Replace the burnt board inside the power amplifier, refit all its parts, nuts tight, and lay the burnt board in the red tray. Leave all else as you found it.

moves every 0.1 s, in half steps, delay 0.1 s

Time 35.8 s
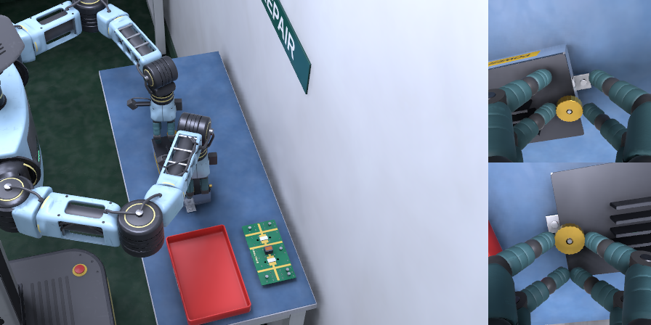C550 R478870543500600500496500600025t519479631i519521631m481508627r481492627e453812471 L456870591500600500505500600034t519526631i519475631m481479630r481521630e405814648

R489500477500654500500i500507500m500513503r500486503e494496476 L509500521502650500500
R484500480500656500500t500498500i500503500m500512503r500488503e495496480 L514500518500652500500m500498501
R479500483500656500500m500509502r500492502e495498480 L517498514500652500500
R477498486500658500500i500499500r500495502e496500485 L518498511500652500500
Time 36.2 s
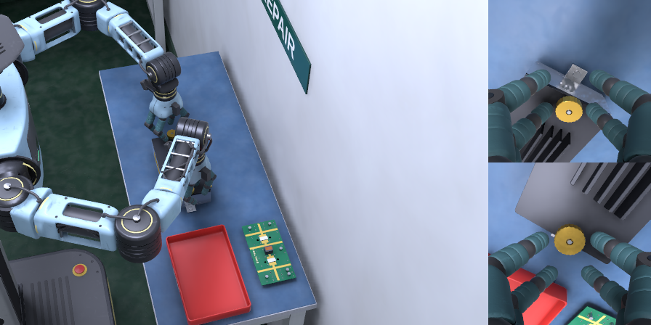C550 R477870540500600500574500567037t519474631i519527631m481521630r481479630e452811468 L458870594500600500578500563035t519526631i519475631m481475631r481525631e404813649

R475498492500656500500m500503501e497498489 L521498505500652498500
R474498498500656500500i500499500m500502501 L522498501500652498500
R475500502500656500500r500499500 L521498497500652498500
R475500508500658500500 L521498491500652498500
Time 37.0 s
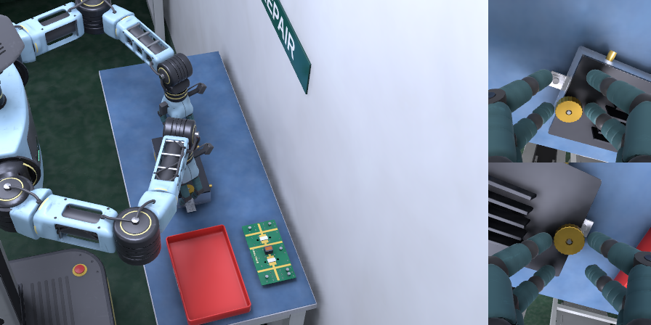C550 R470870541500600500552500415030t518477631i519523631m481523631r481478631e452811466 L465870593500600500551500414028t519522631i519478631m481477631r481522631e408813645

R493500511500574500500t500504500i500495500m500495500r500504500 L503498488500572500500i500505500m500504500r500496500
Rt500501500i500498500m500498500 Lm500504500
Rt500504498i500492497m500493497r500508497 Lt500497499i500504499m500503499r500496499
Rt500509496i500485494m500486494r500514494 Lt500499500i500501500m500501500r500498500
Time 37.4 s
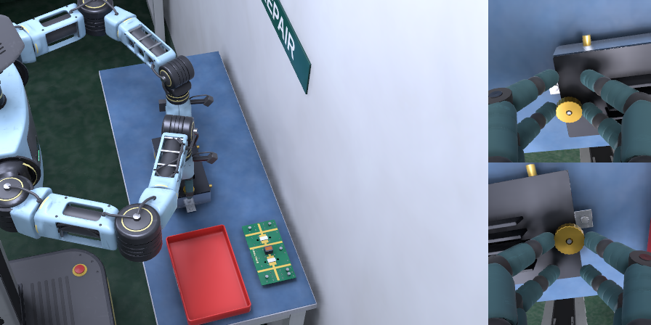C550 R469870543500600500512500401024t518480631i519520631m481518631r481482631e452811468 L465870591500600500512500401019t519517631i519482631m481480631r481520631e410813643

Rt500512496i500481493m500483493r500517493 Lm500504500r500497500
R499498498500486500500i500482493 L495498503500486500500t500501500
R500498490500442500500t500512496i500481492 L494498509500444500500m500505500r500496500
R504498484500396500500i500481493m500494498 L490500516500398500500m500505499r500496499
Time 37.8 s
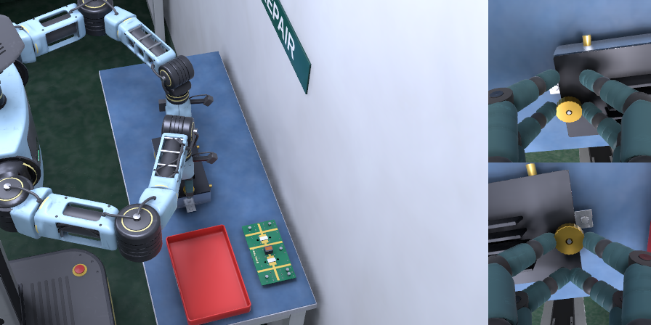C550 R469870542500600500515500401020t518482630i519518630m481507626r481494626e452811468 L465870591500600500515500401018t519517631i519483631m481480632r481519632e409813643

R509498480500362500500e496502485 L485500519500366498500m500506499r500495499
R515498481500350500500e496500485 L481500518500354498500
R518498484500346500500e497498489 L478500513500350500500m500507498r500494498
R521498489502344500500e499502496 L477500511500348500500
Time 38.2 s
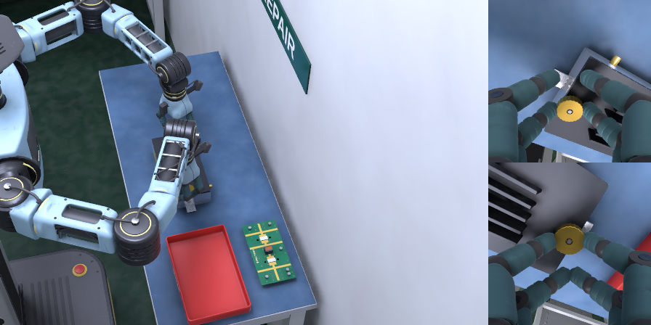C550 R471870539500600500578500437020t519482630i519518631m481506627r481494627e452811466 L463870594501600500576500436018t519517631i519483631m481481632r481520632e407813646

R522498495502342500500e501502504 L476500505500348502500m500507498r500493498
R523498499500342500500e502502507 L475500500500348500500r500492498
R523498506500342498500e504502515 L474500496500348500500
R520498511500344498500e505498520 L475500492500348500500m500508498r500491497
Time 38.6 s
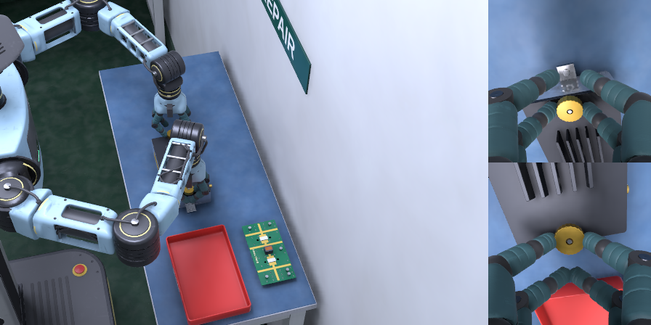C550 R475870539500600500598500520020t519482630i519518631m481506627r481494627e451811465 L460870595500600500599500515018t519517631i519483631m481481632r481520632e405813648

R517498514500344500500 L479500487500348502500
R514498520500344500500 L482498481500348502500m500508497
R509498523500344500500 L487500478500348502500m500509497r500490497
R505498524500342500500e506502526 L491500477500348500500e511498490
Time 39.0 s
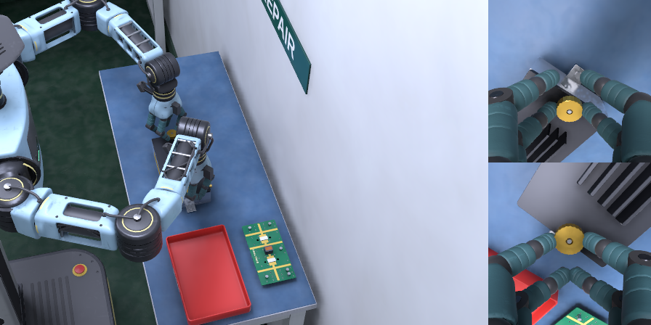C550 R478870541500600500547500588020t519482630i519518631m481506627r481494627e452811468 L457870593500600500553500585018t519517631i519483631m481481632r481519632e404813649

R498498524502342500500e505498524 L495500476500348500500e511494488
R495498519500372500500t500508498i500487495m500496498r500504498 L498500481500376500500t500509500i500491500m500501497r500498497e511496488
R497498505500460500500t500502499i500497499m500499499r500501499 L498498493500462500500m500499497r500500497
R498498489500554498500t500498500i500502500m500502500r500498500 L498498508498554500500m500499498r500501498
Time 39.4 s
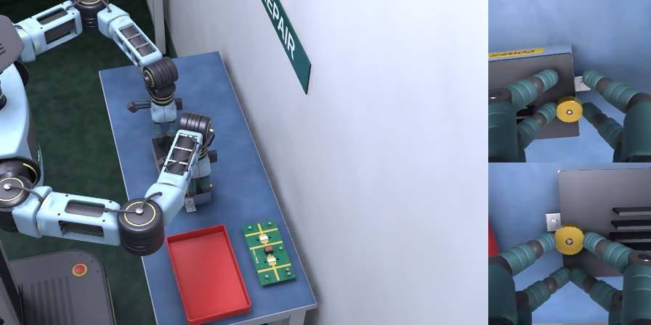C550 R478870545500600500469500595021t519481630i519518631m481507627r481494627e453811472 L456870589500600500479500598026t519522631i519479631m481480631r481520631e406813647

R499498479500620498500t500496500i500503500m500504500r500497500 L498498518498620500500t500502500m500498499r500501499
R496500474500648500500t500494500i500506500m500509501r500491501e494500476 L503498523500646500500m500498500r500502500
R492500475500656500500t500493501i500506500m500513503r500487503e495500478 L507498522500654500500m500496501r500503501
R487500478500658500500t500497500i500504500m500512503r500487503e495496480 L512500519500656500500r500503501
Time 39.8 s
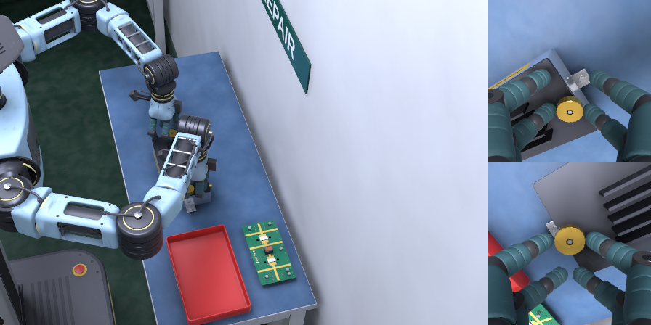C550 R478870542500600500529500596031t518476630i519523631m481513627r481488627e453812470 L456870592500600500538500593035t519526631i519474631m481478629r481522630e405813649

R482500481500658500500t500500501i500501500m500510503r500490503e495498480 L517500516500656500500m500497501r500503501
R477498484500658500500t500501500r500493502e496496485 L518500512500656498500m500498501
R476498490500658500500m500504501e496500485 L521498507500656498500
R474498496500658500500e498502491 L522498501500658498500
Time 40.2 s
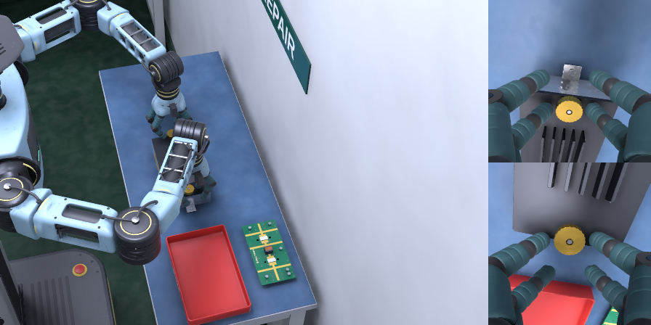C550 R475870539500600500593500538035t518474631i519526631m481524631r481477631e452811466 L459870595500600500595501530035t519526631i519474631m481475631r481525631e405813649

R473500502500658500500e499498498 L521498497500658498500
R474500506500658500500t500504500i500495500m500496500r500505500 L520498493500658498500t500495500i500505500m500505500r500496500
R475500510500658500500r500505500 L517498488500656498500
R478498515500658500500t500504500i500495500m500496500r500505500 L514498483500656500500t500495500i500505500m500505500r500496500
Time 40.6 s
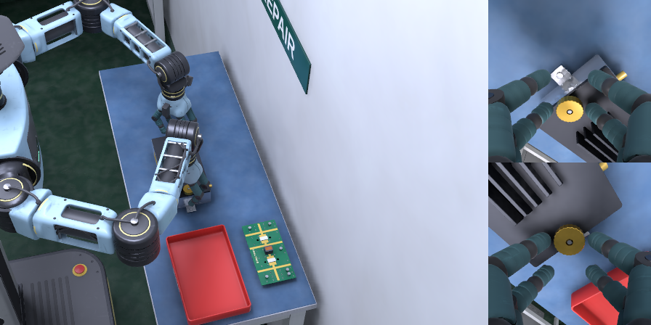C550 R471870539500600500588500452031t518476631i519524631m481523631r481477631e451811465 L463870594500600500584500445031t519523631i519476631m481477631r481523631e406813647

R483498521500658500500t500504500i500495500m500496500r500504500e504498515 L511498478500656500500t500495500i500505500m500505500r500496500
R489498518500630500500t500504500i500498500m500496500r500503500 L507500481500628500500i500504500m500504500r500496500
R497500505500542500500t500502499i500495499m500496499r500504499 L501500494500540498500t500499499i500503499m500503499r500497499e503494497
R502500492500450500500t500506498i500488496m500490497r500511496 L494498509500448498500t500496498i500508497m500510496r500492497
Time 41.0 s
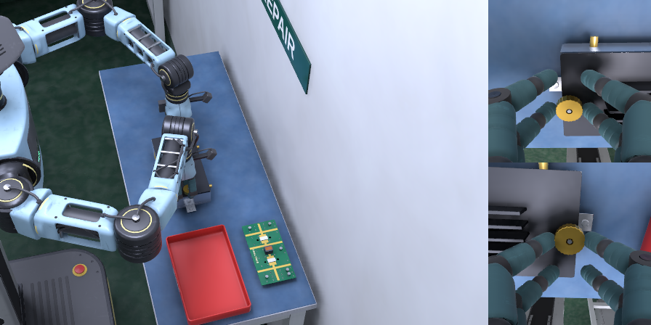C550 R469870542500600500526500403024t518480631i519520631m481519631r481482631e452811467 L465870591500600500519500402020t519518631i519482631m481480631r481520631e409813644

R506500483502382500500t500511496i500481493m500484494r500517493 L489498518500380498500t500492496i500514494m500516493r500485494
R511498480502356500500t500511496i500482493m500486494 L485498519500354500500t500490496i500516493m500519492r500482493
R516498483500348500500t500513495i500480492m500489495r500511495 L482498516500346500500i500511495m500518493
R519498488500346500500t500513496m500493497r500507497e499498498 L476498513500344500500t500497499i500505498
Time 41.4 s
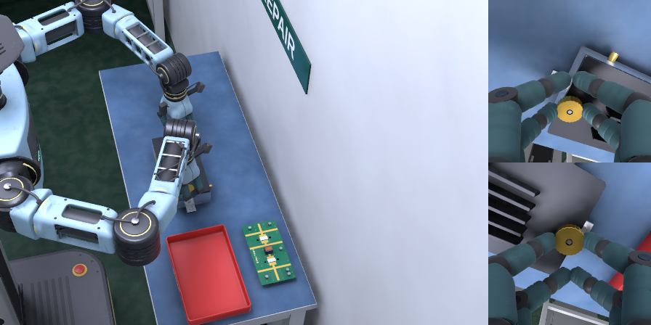C550 R470870540500600500567500426020t519481630i519518631m481507627r481494626e452811466 L464870593500600500563500422001t519510627i519493626m481482630r481519630e408813645

R522498493500344500500e500496500 L476498506500342500500t500499500i500501500m500517494r500484494
R523498497500344500500e502498507 L475498502500342500500t500506502i500492503m500507498r500494498
R522498503500344498500e503502511 L474498496500344500500t500508503i500488504m500502499r500498499
R521498507500344498500e504504515 L475498492500344500500t500504502i500494503m500507498r500493498
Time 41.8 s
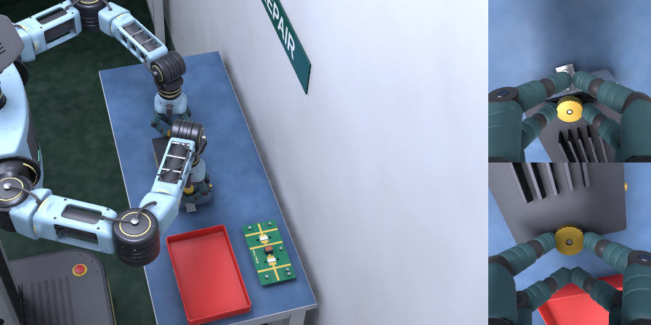C550 R474870539500600500599501515020t519482630i519518631m481507627r481495626e451811465 L460870595500600500600500510004t519512628i519492627m481481631r481519630e405813648

R518498512500344500500e505502520 L477498486498344500500t500496498i500505498m500515494r500485495
R514498518500346500500e506502524 L479498483498342500500t500492497i500511496m500519493r500482494
R511498521500346500500e506498526 L484498480498342500500i500510496
R507498522502344500500 L489498477500344502500t500497499i500505497m500518493e511496490
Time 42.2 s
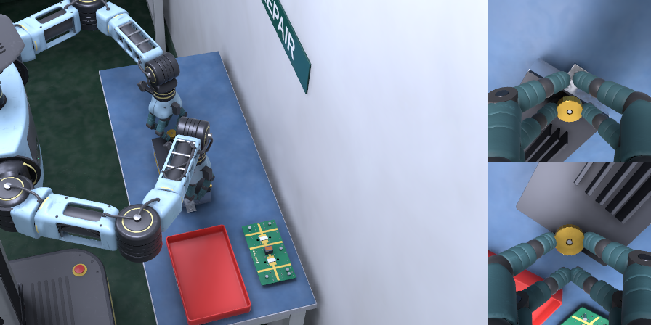C550 R478870541500600500552500585020t519482630i519518631m481507627r481495626e452811468 L457870593501600500556499583000t519509627i519495626m481482630r481519630e404813649

R501498523500344500500 L495498476500344502500t500509504i500487505m500500501r500500501
R497498522500358498500 L499498477500358500500t500508504i500487506m500501501r500498501
R496498516500402498500t500511496i500481493m500494498r500505498 L500500484500402500500i500489505m500502501r500497501
L498500491498448500500m500504500r500496500
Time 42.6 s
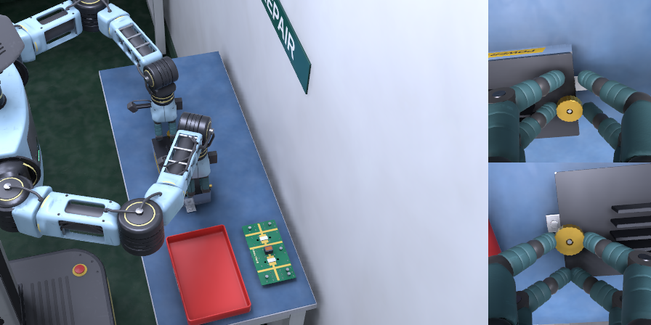C550 R478870544500600500472500596020t519482630i519518631m481507627r481495626e453811472 L456870589500600501475499597014t519516631i519486630m481480632r481520632e406813647

L499500498498480500500r500495499
Ri500482493m500495498r500505498 L498500500m500505499r500494499
Rt500510497i500483494m500496498r500504499
Rt500509497i500484494m500497499r500503499 Lr500493498
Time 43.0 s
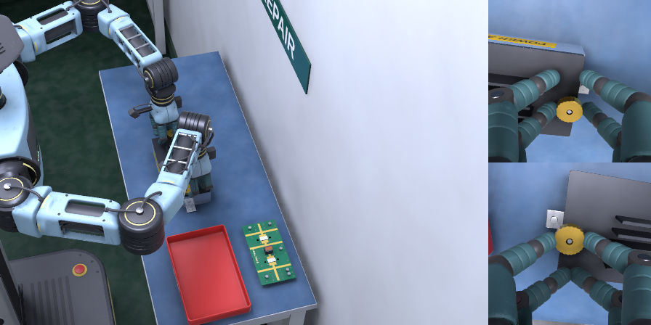C550 R478870545500600500459500591020t519482630i519518631m481507627r481494627e453812473 L456870589500600500461500592018t519517631i519483631m481480632r481520632e406813647

R498498500500502500500t500508498i500486495 L498500500500502500500t500503500i500498500m500504498r500495498
R499498494500534500500t500504499i500493498m500499499r500501499 L497500505500536500500t500509500i500491500m500497498r500502498
R501498486500582500500t500499500i500501500m500500499r500499500 L495500513500584500500i500492500m500496498r500504498
R499500479500624500500t500498500i500503500m500502500r500498500e496496485 L497500520500624500500m500495499r500504498
R495500476500644500500t500496500i500504500m500504500r500496500 L501498523500646500500m500496500r500504500
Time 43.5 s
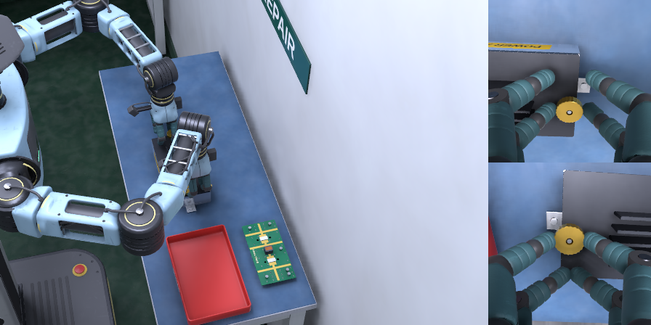C550 R478870544500600500474500597022t519481631i519519631m481508627r481494627e453812472 L456870589500600500477500597031t519524631i519477631m481478631r481521631e406813647

R492500475500652500500t500493500i500507500m500512502r500487502 L505498522500654500500
R487498476500654500500t500493500m500514503r500486503 L509498521500656500500
R484498480500656500500t500498500i500502500m500512503r500487503e495500480 L514500518500656498500
R479498485500654500500m500508502r500492502e496496485 L517500514500656498500
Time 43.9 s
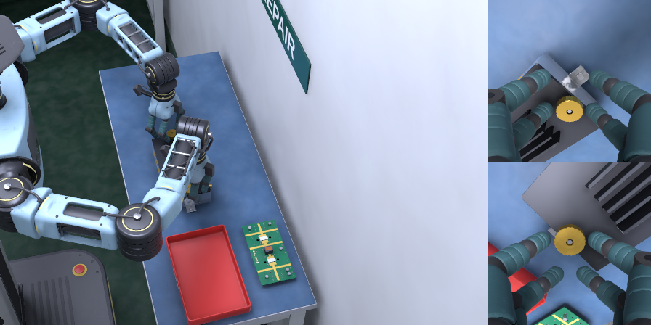C550 R478870541500600500553500584036t519474631i519526631m481517629r481484629e452812468 L457870593500600499557501582035t519526631i519475631m481475630r481525631e404813649

R476498490500654500500r500495501e496496485 L520500509500656498500
R475500494500654500500e497496489 L521498505502656499500
R473500500500656500500 L521498499502658499500
R474500504500656500500t500502500i500497500m500498500r500502500 L522498495500658498500t500498500i500503499m500501500r500498500
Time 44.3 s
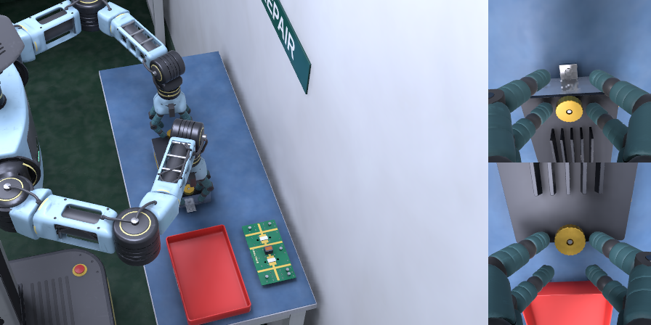C550 R474870539500600500599500514035t519474631i519526631m481524631r481476631e451811466 L460870595500600500600500509035t519526631i519475631m481475631r481525631e405813648

R475500508500656500500t500505500i500494500m500495500r500504500 L519498488500656500500t500495500i500505499m500504500r500496500
R478498513500656500500r500504500e502502507 L516498485500656500500i500505500
R481498518502654500500t500505500i500494500m500495500r500504500e504500515 L513500480500656500500t500495500i500504500m500504500r500496500
R485498521502652500500t499505500m500496500r500504500e505498520 L507500479500654498500t500495500i500504500m500504500r500496500
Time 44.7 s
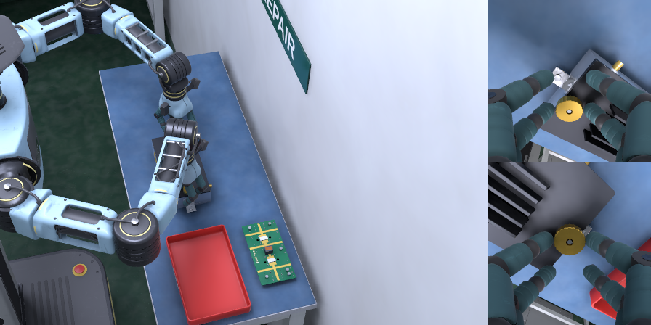C550 R471870540500600500574500433027t519478631i519521631m481521631r481479631e452811466 L464870594500600500570500429027t519522631i519478631m481477630r481522631e408813645

R491500512500584500500t499503499i500493498m500495499r500505499e503500511 L503500488500586498500r500496500
R499498498500490500500t500507497i500486495m500489496r500511496e500498500 L498498501500492498500t500498500m500504500e502500499
R506498485500406500500t500511495i500479491m500483492r500517493e496496491 L492498515498408500500t500498499i500503499m500504499r500496499e492496508
R511498480500362500500i500481492m500486494r500514494 L487498520498364500500t500494498i500509497m500510497r500489497
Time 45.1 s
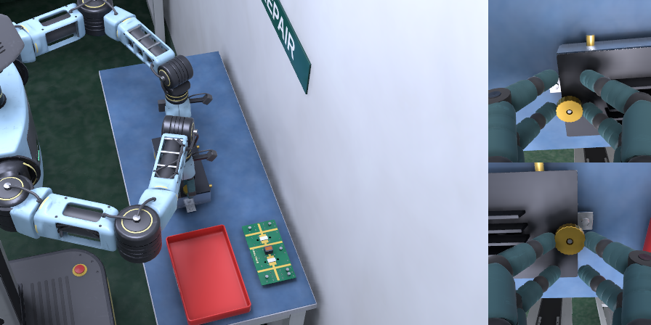C550 R469870542500600500528500404022t518481631i519519631m481515630r481485630e452811467 L465870591500600501521500402019t519517631i519482631m481480631r481520631e409813644

R516498483500348500500t500512496i500479492m500490496r500510496 L483498519500348500500t500490496i500516494m500517494r500483493
R520498486500344500500i500480492m500494498r500506498 L478498515500344500500t500491496i500515494m500518493r500481492
R521498491500342500500e500500500 L475498510500344500500t500506502i500493503m500502500r500498500
R521498497500342498500e502498507 L474498506500344500500
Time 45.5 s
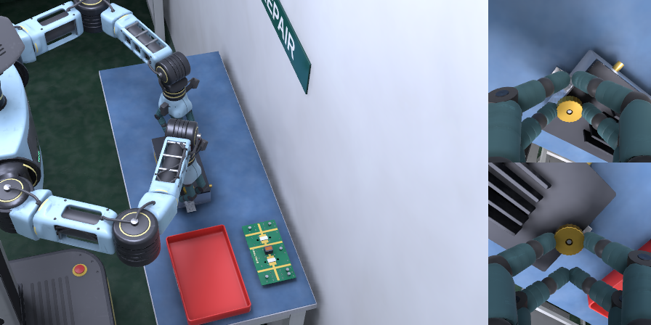C550 R472870539500600500588500453020t518481630i519518631m481506626r481493626e451811465 L463870594500600500585500447000t519508627i519495626m481481631r481518631e407813647

R522498503500342498500e503500511 L473498500500344500500r500497500
R521498507500342500500e504504515 L475500494500342502500m500504500
R520498513500340500500e505502520 L476500490500342502500r500495500
R517496516500340500500e506498524 L479500487500342500500m500505500r500495499
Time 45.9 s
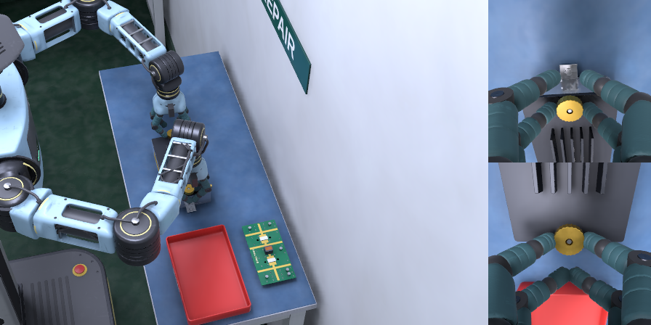C550 R476870539500600500592500539020t519482630i519518631m481506627r481493627e452811466 L459870595501600500595499531017t519517631i519484631m481480631r481520632e405812649

R511496521502340500500 L482500481500344500500r500494499
R507498522500342500500 L487500478500344500500m500506499
R500498525500342500500 L492500475498344500500r500493498
R496498524500346498500t500511497i499482493e505500524 L495500476498346500500t500503500i500497500m500504498r500496498
